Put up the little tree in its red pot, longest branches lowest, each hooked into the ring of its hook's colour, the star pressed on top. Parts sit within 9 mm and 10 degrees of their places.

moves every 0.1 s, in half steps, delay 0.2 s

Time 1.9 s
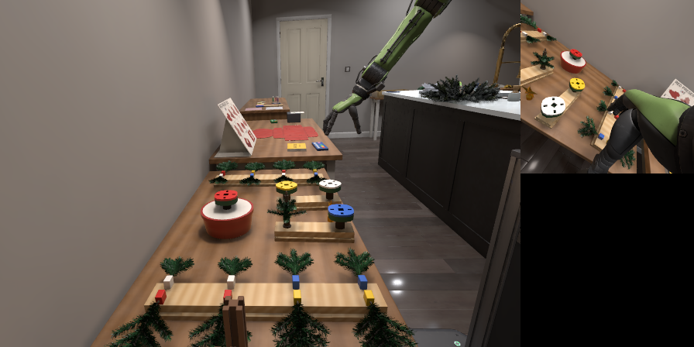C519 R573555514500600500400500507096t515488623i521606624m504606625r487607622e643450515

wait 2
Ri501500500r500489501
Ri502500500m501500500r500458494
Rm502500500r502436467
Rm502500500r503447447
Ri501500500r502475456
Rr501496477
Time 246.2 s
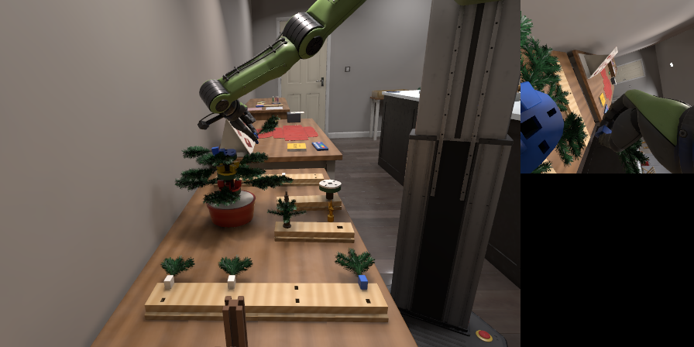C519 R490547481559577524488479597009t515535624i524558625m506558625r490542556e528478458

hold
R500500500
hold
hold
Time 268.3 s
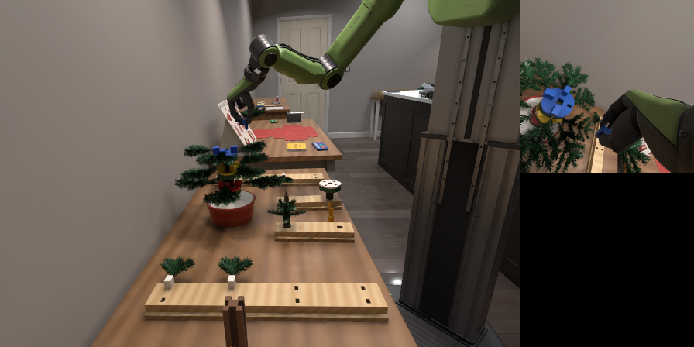C519 R484535483516595526409504541009t515534624i524558626m506558625r490543556e555502507

hold
hold
R485502492498492501500
R469506480497482503500
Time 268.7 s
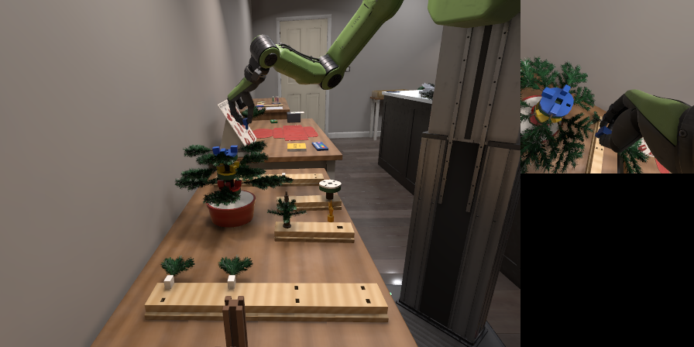C519 R484535483516595526408504540009t514534624i524557625m506558625r490543556e555502507

R454510469495474507500
R447512464495472507500
R451514463495474507500
R460518463495478507500
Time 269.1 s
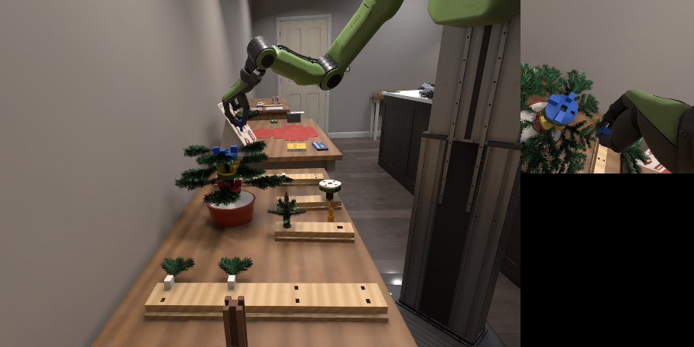C519 R478536479511596526405503530009t514534624i524557625m506558625r490543556e554502505

R472520471494484505500
R482518476495488504500
R492512485497494503500
hold
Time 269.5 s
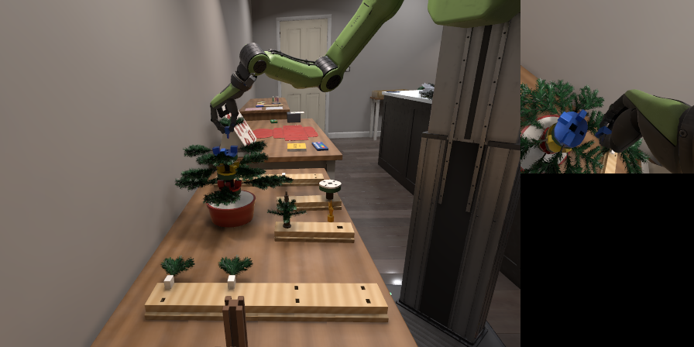C519 R469540472504597524401500514009t514534624i524557625m506558625r490543556e553504499

hold
hold
hold
Rt503519493
hold
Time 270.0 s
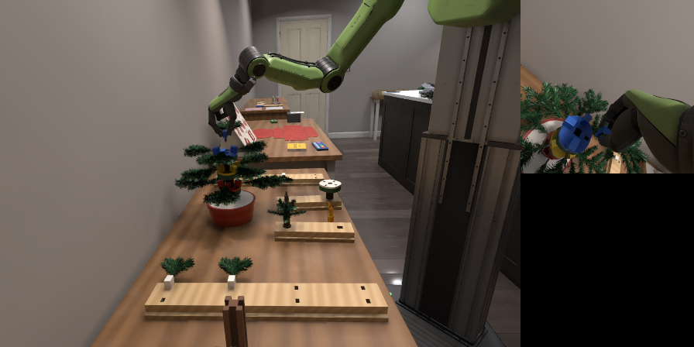C519 R468541471502597522401499511009t514534624i524557625m506558625r490543556e553504498

hold
R500510494497498500500
R502522490
R503526492497498500500
R502522496497498500500
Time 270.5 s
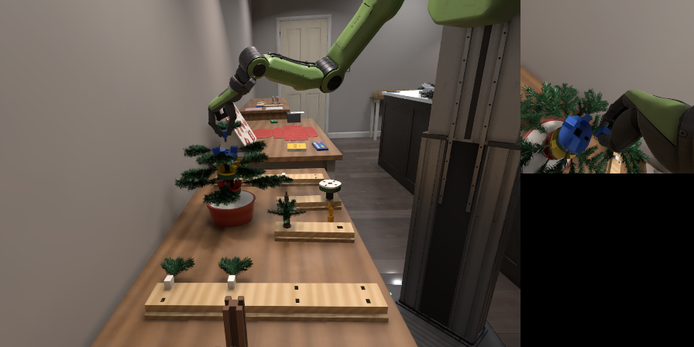C519 R468542470502598522401499511009t515534624i524557625m506558625r490543556e553504498

R502516499
R502510499
R501510502
R501514502
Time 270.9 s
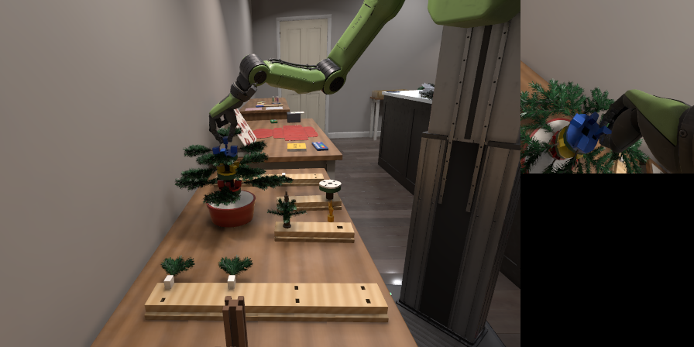C519 R469547469502598520400500510009t515534624i524557625m506558625r490543556e555505497

R501510502500500500500
hold
hold
hold
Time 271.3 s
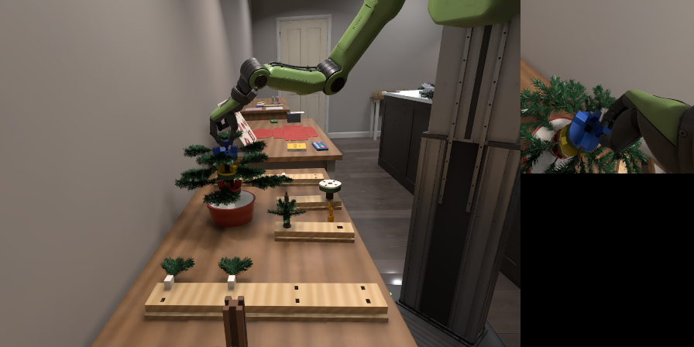C519 R469549469502598520400500509009t515534624i524557625m506558625r490543556e555506497

hold
R500506500500500500500
R500510500
R500512500
R500510500500500500500
hold
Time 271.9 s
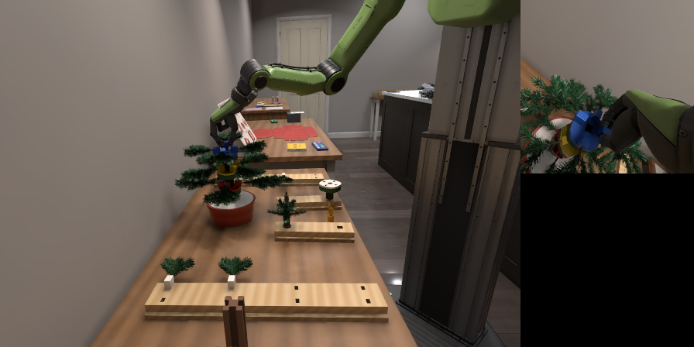C519 R469550469502598520400500509009t515534624i524557625m506558625r490543556e555506497

R502502499500500500500t502514495i498493497m500493497
Rt501505499i499498499m500498499
Rt500499500i500501500m500501500
Rt500498500i501502500m500502500
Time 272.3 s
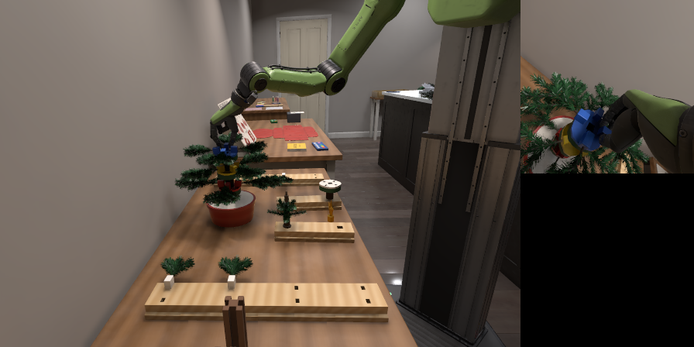C519 R469551469502598519400501509009t515534624i524558625m506558625r490543556e556506497

Rt500497500i500503500m500503500
Rt500496500i500504500m500504500
Rt500495500i500506500m500506500r500498504
Rt500497500i500506500r500497506
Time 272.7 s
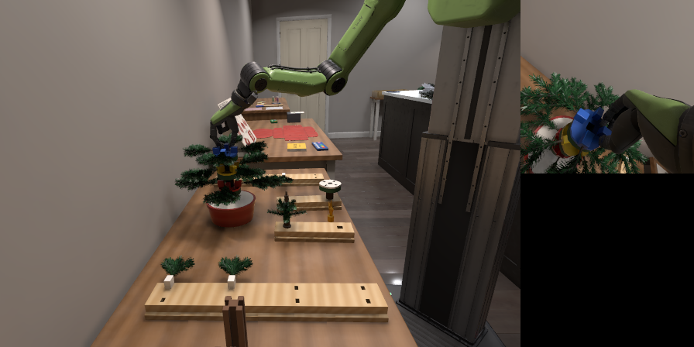C519 R469552469502598519400501509014t514531624i524560625m506560626r490543556e556506497

Ri500504500r500498508
hold
R500498500t501500500r500500504
R500488500
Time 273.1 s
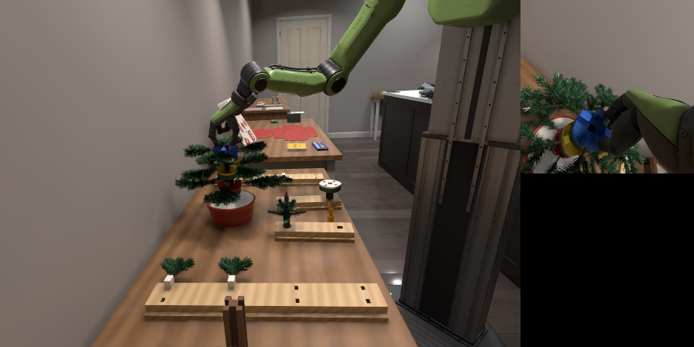C519 R469551469502598519400501509024t514527624i524566625m506566626r490540561e556506497

R500476500501500502500
R500468500501502502500r500500501
R503468497501500502500t500496500i500504500m500505500
R516470488503498500500t500487500i500512500m500513500
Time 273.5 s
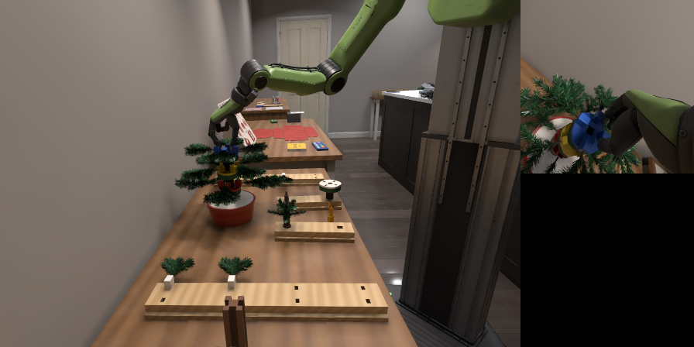C519 R469549469502598520400500509024t515527624i524567625m507566626r490540565e555506497

R531472475502494499500t500479500i500520500m500521500
R540474457496488501500t500474500i500525500m500525500
R540476446493484504500t500478500i500521500m500521499
R530474447491486508500
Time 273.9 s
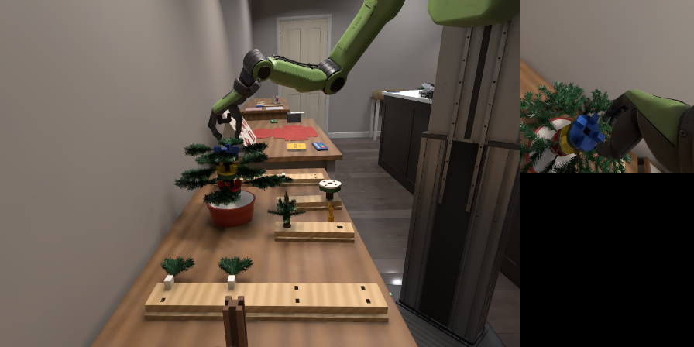C519 R472543467501598521400500508046t515516624i524578625m507578626r490540566e556506498

R518470454489488509500
R507480472
hold
R500500497
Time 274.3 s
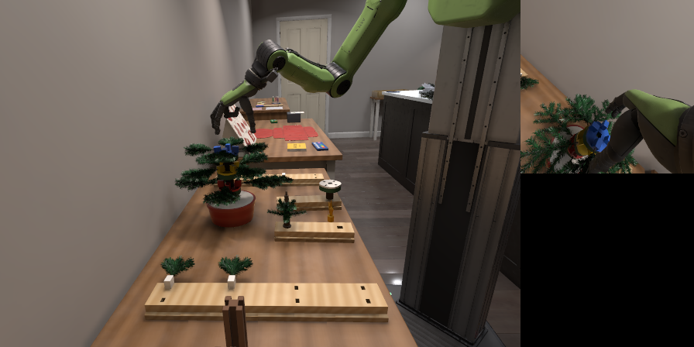C519 R478537457494599515400494498089t515495624i524598625m507598625r490540566e560509497

hold
hold
R500490500e501490502
R500474500e501474502
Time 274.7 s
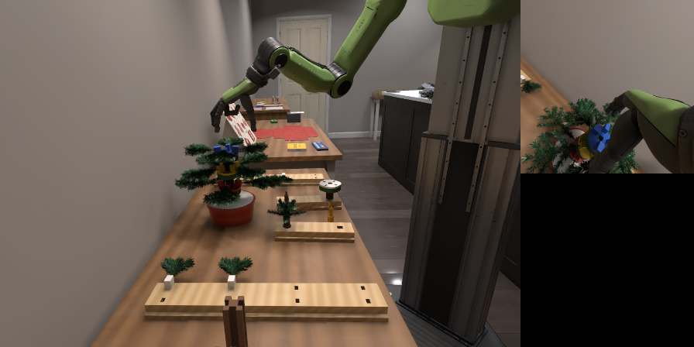C519 R478536455494599514400494497089t515494624i524598625m507599625r490540566e560509497

R500462500e501462502
R500464500e501464502
R500478500e501476502
hold
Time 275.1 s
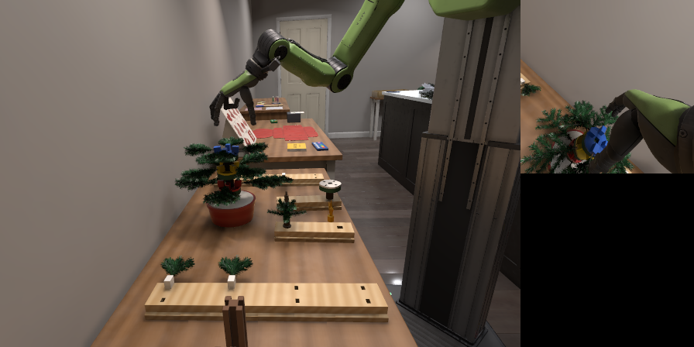C519 R478530455494599514400494497089t515494624i524598625m507599625r490540566e560504497

hold
hold
hold
R502498499
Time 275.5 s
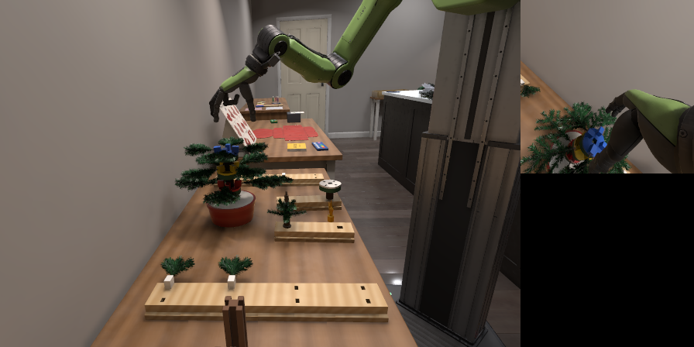C519 R478529455494599514400494497089t515494624i524598625m507599625r490540566e560501497

B500500496
B500500484
B500500467
R500500503 B500500450
R501500504 B500500438
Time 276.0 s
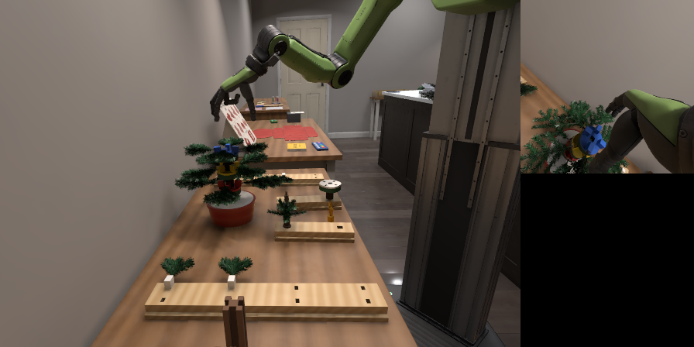C519 R478528459494599514400494500089t515494624i524598625m507599625r490540566e561501498

R501500504 B500500431
B500500430
B500500432
B500500440
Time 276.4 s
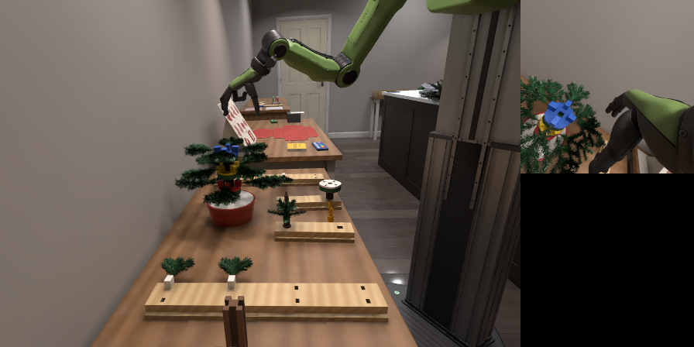C519 R483529489497599515402494518089t515494624i524598625m507599625r490540566e570501510

B500500451
B500500467
R500500497 B500500484
R499498496
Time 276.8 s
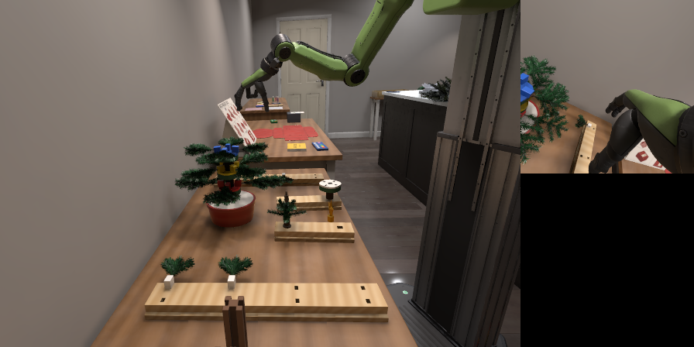C519 R491529514499599515406494534089t515494624i524598625m507599625r490540566e582501522

hold
hold
R500500500
hold
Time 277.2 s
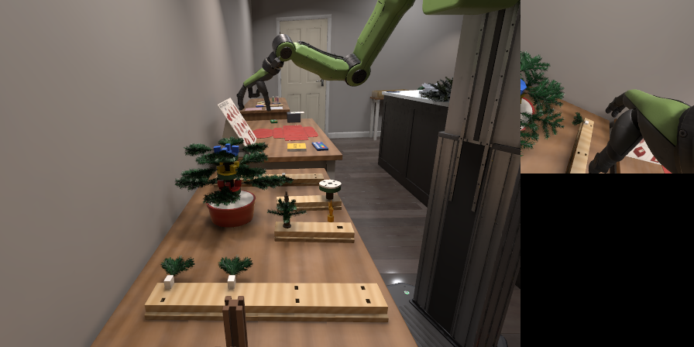C519 R492528515499599515407494535089t515494624i524598625m507599625r490540566e584501523

hold
R511522491500496500500
R522548483497492500500
R535570477494488500500
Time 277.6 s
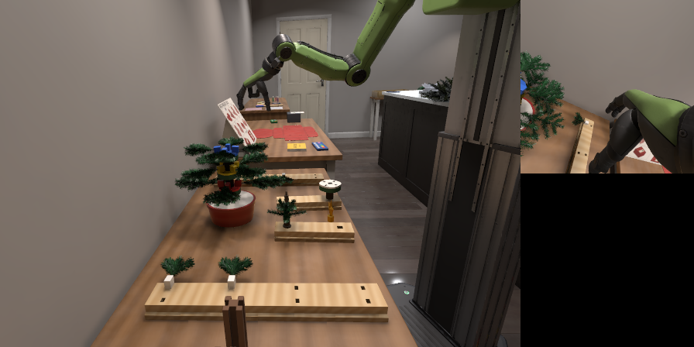C519 R492529515499599515406494535089t515494624i524598625m507599625r490540566e583501523

R546578473494486500500
R557586468492486499500
R564588467492486499500
R572586466489486499500
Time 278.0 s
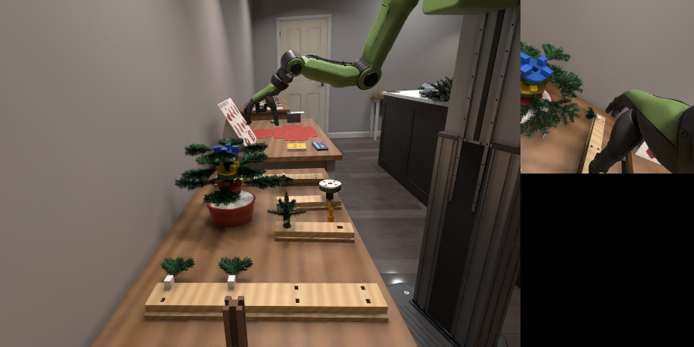C519 R500543510499599511404496526089t515494624i524598625m507599625r490540566e593505522

R576584465489486499500
R583578467489488499500
R589574467489490499500
R591570468489490499500
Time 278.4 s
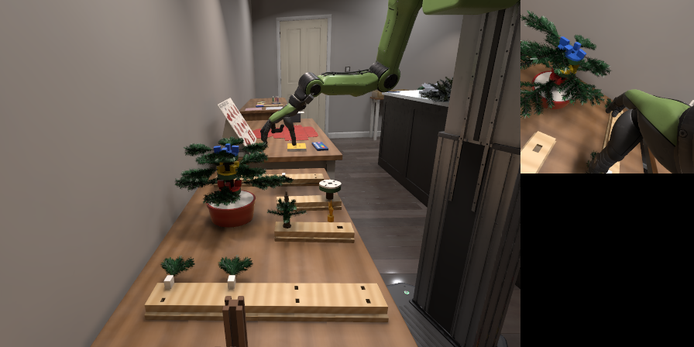C519 R515561503498600504401498517089t515494624i524598625m507599625r490540566e609508520

R594564468489492499500
R597558468489492499500
R596552466489494499500
R586546467489496499500
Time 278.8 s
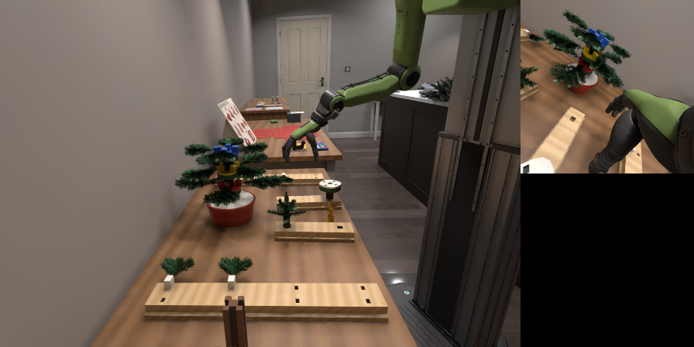C519 R534576496499600495401499510089t515494624i524598625m507599625r490540566e625507518

R572538466490496501500
R553530467492498499500
R536522471
R518512481499498498500
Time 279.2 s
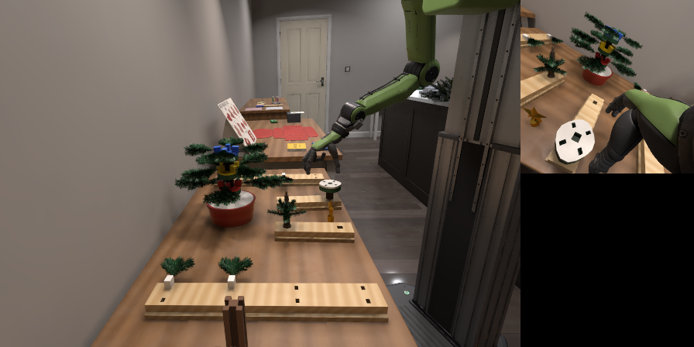C519 R551584490499599488400500507089t515494624i524598625m507599625r490540566e639505513

R506504492
R500500497500500500500
hold
hold
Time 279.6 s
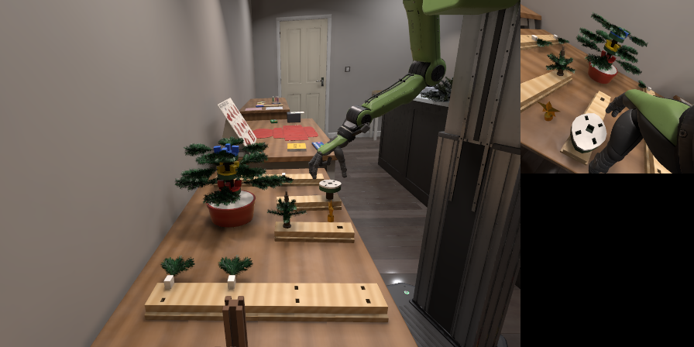C519 R554587486500599486400501506089t515494624i524598625m507599625r490540566e642505510

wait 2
R498504486502498499500
R497512473500496497500
R498520467
R499526472499498498500
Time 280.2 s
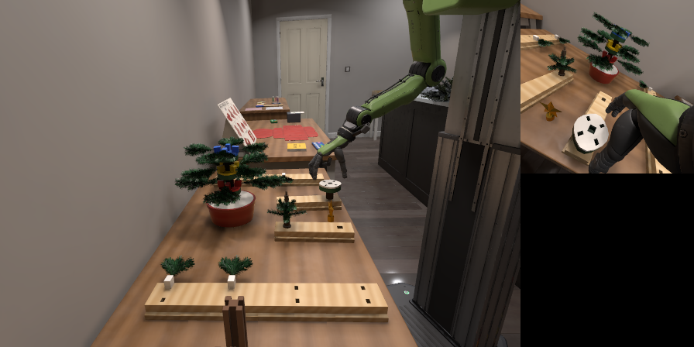C519 R554587485500599487400501505089t515494624i524598625m507599625r490540566e642506509

R498528480
R499524490
R500514497
R502504499
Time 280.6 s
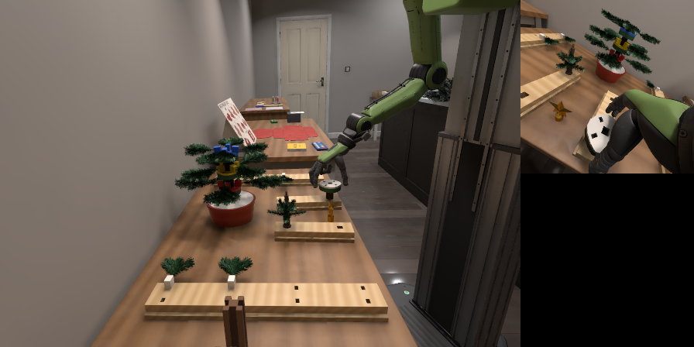C519 R554593479502599486400502504089t515494624i524598625m507599625r490540566e639508503

R502500499500500500500
Rt500504500i500496500m500495500
Rt500505500i500495500m500494500
Ri500495500
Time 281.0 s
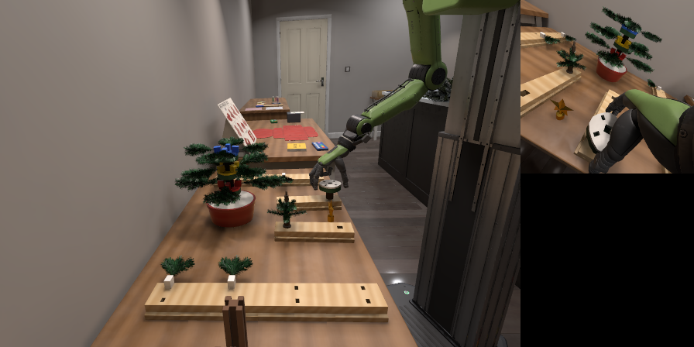C519 R554594479502599486400502504089t515494624i524598625m507599625r490540566e639508502

Rt500504500i500495500m500494501
Rt500504500i500495500m500495501
Rt500504500i500495500m500495500
Rt500504500i500495500m500495500
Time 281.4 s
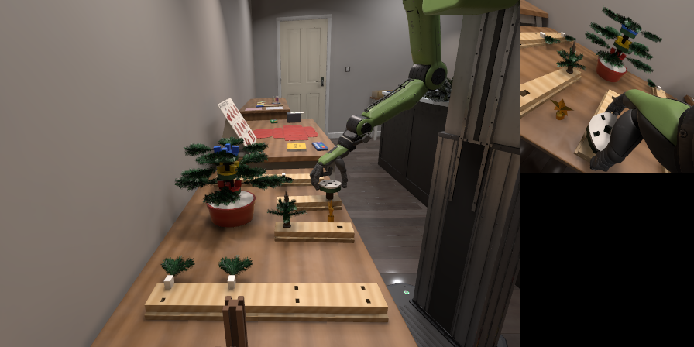C519 R554594479502599486400502504076t515500625i524591625m507591625r490540566e639508502

Rt500504500i500495500m500501500
Rt500499500i500499500m500501500
Rt500506500i500498500m500497499r500500499
Rt500513500i499494500m500492499r500500497
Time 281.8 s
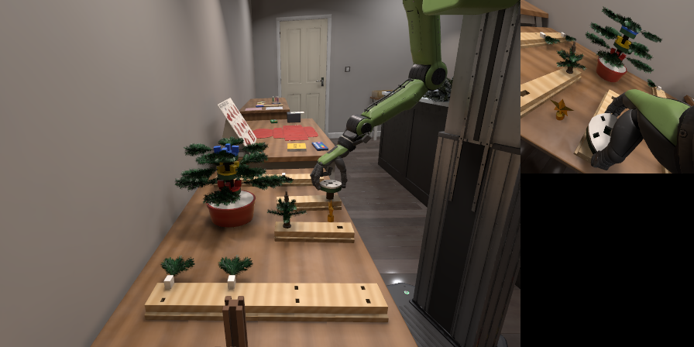C519 R554594479502599486400502504070t515503624i524587625m507589626r490540566e639508502

Rt501519500i499491500m500490499
R500498500r500500497
R500488500t501518499i499490500m500490499r500500497
R500478500
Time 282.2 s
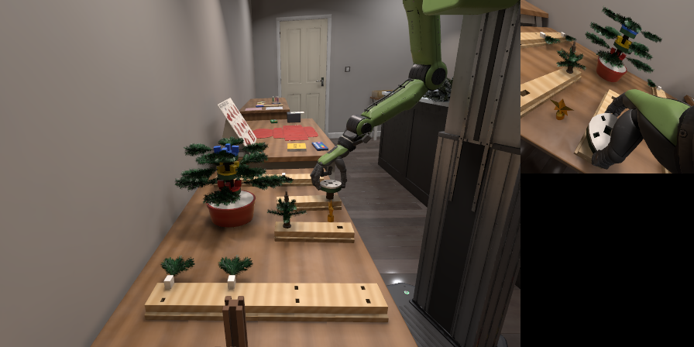C519 R554594479502599486400502504068t515505625i524587625m506588625r490540563e639508502

R500474500r500500497
R500472500r500501497
R500470500
R497468500502500499500
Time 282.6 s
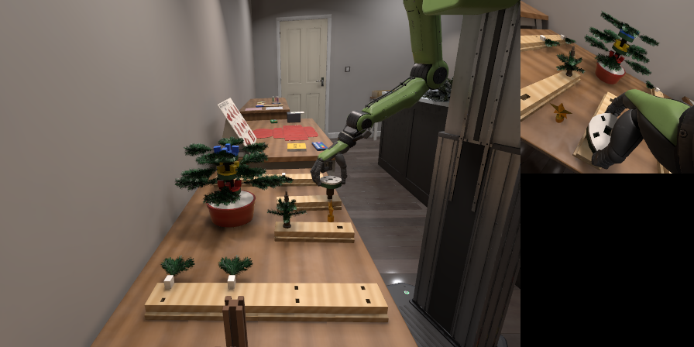C519 R554590479502599486400502504067t515505624i524586625m506588625r490540560e640508503

R486466505503500495500t500519499r500501498
R470464511508500491500
R445464516514498485500
R426462522520498480500r500501499
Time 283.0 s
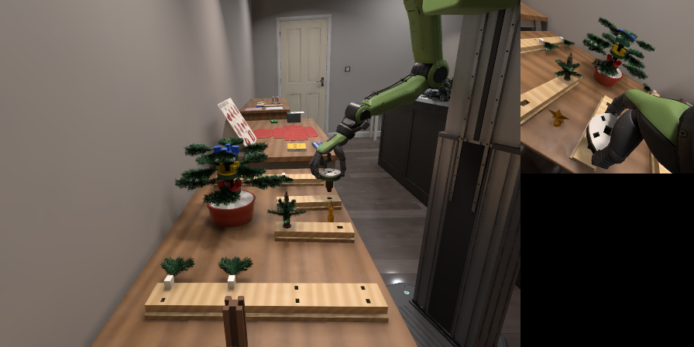C519 R552583480504599488400505504067t515505624i524586626m506588625r490542557e641507505

R410454528521500476500
R405444531521502476500
R403434526518504478500
R407426521515506481500
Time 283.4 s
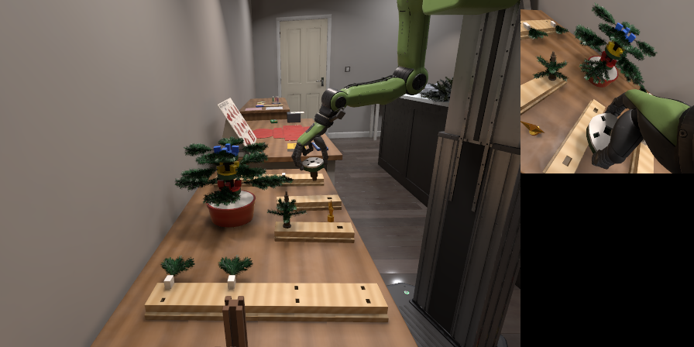C519 R537574486519598501402519505067t515505624i524586626m506588625r490543556e625511506

R410424510511506488500
R411424499506506495500
R413426486500504503500
R412428479495504510500
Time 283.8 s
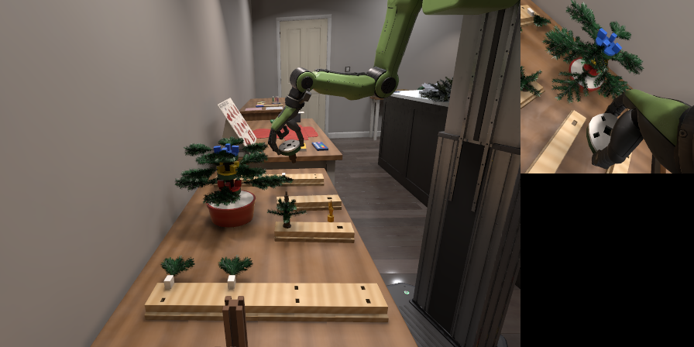C519 R518559489530595509405529511067t515505624i524586626m506588625r490543556e600512504

R414430469493504514500
R414432463490504516500
R416434459490502519500
R415436458489502521500
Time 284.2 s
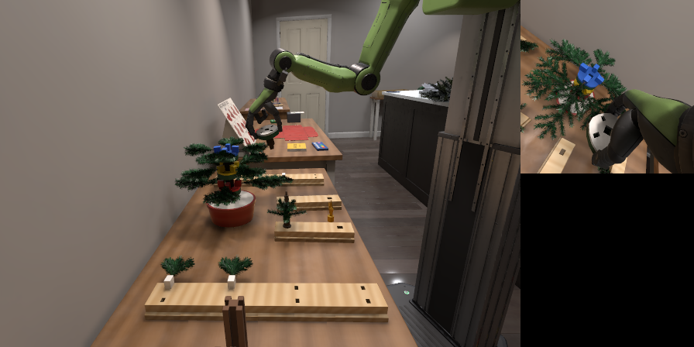C519 R499544484523597505404523513067t515505624i524586626m506588625r490543556e583508499

R413440462489502523500
R413444468490502522500
R419456478493500519500
R426470485495500515500
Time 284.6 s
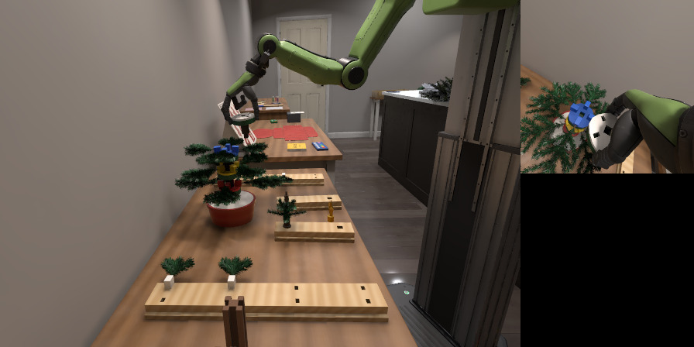C519 R481531476509600496401509513067t515505624i524586626m506588625r490543556e570503493

R449496484496498511500
R473512481495498507500
R491514487
R498504494
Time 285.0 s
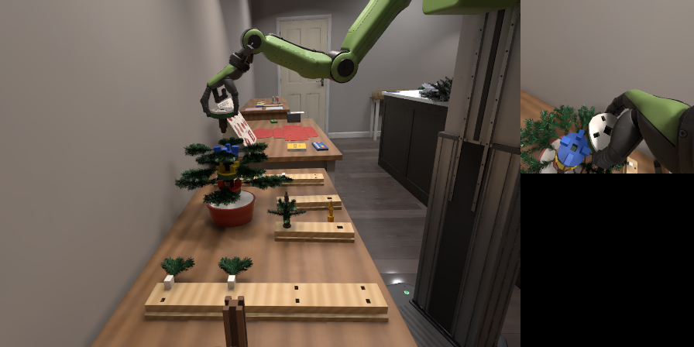C519 R467527472500600493401501512067t515505624i524586626m506588625r490543556e561498489

hold
hold
hold
hold
hold
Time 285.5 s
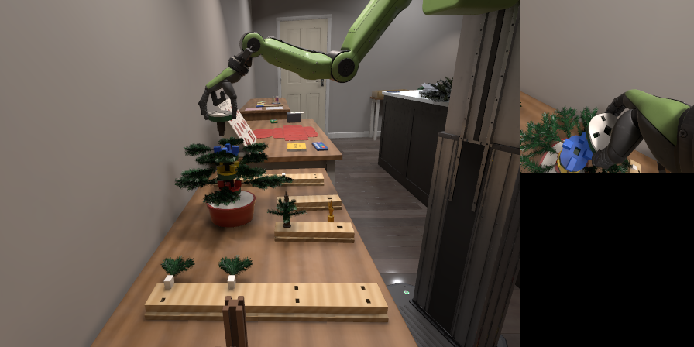C519 R466528471499600492401500512067t515505624i524586626m506588625r490543556e561498488

R508504488499498498500
R514510477496496498500
R516516470496496498500
R516522473496496498500
R511530482
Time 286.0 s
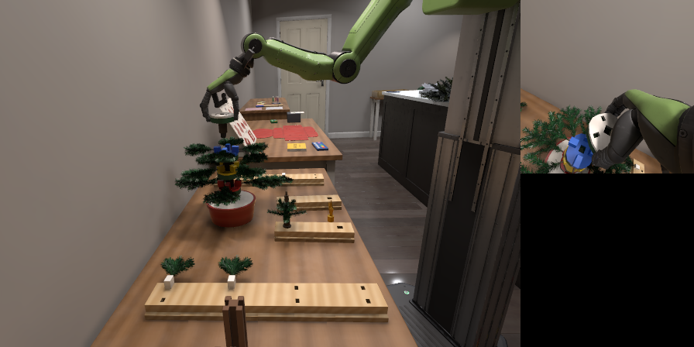C519 R468530468500600490401501511067t515505624i524586626m506588625r490543556e562498487

R505536493
R500534497498500501500
R500530500
R500520500
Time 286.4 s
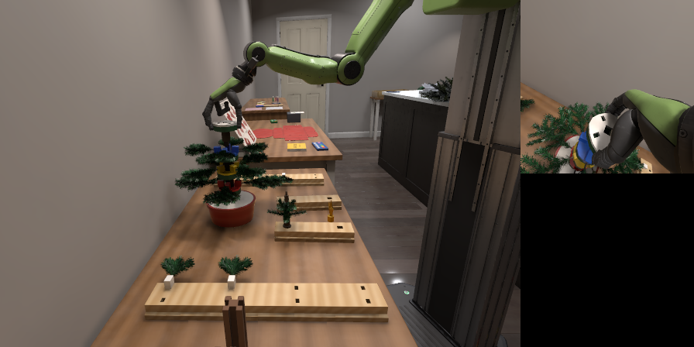C519 R469536464501599489400502509067t515505624i524586626m506588625r490543556e564500485

R500512500
R500510500
R500514500
hold
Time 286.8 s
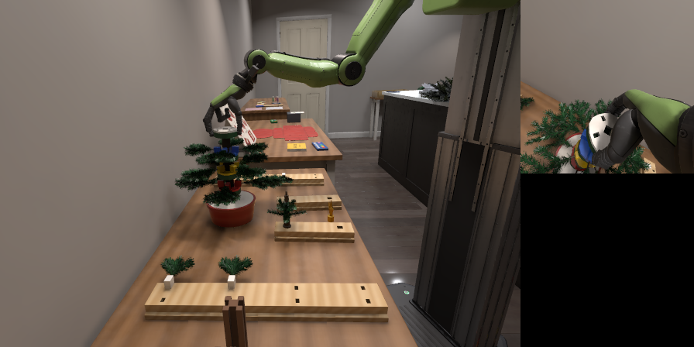C519 R469540464500599488400501509067t515505624i524586626m506588625r490543556e565501485

hold
hold
hold
hold
